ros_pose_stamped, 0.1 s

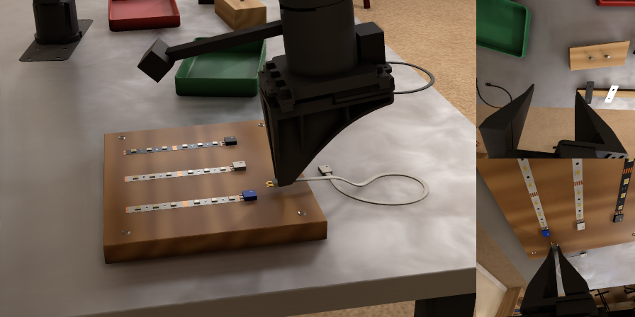R 377 -203 37, 12 3 -99, -16 99 0, 9. L 397 295 108, -1 -3 -100, 1 100 -3, 75. Camera 354 -759 334, -2 89 -46, 100 1 -3
right_pose: {position: {x: 0.3773, y: -0.2033, z: 0.0365}, orientation: {x: -0.081, y: 0.995, z: 0.008, w: 0.063}}
right_gripper: {position: 0.0088}
left_pose: {position: {x: 0.3969, y: 0.2954, z: 0.1083}, orientation: {x: -0.007, y: -1.000, z: 0.015, w: 0.006}}
left_gripper: {position: 0.0750}

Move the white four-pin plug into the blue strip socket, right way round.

right_pose: {position: {x: 0.3743, y: -0.2091, z: 0.0352}, orientation: {x: -0.081, y: 0.995, z: 0.006, w: 0.053}}
right_gripper: {position: 0.0000}
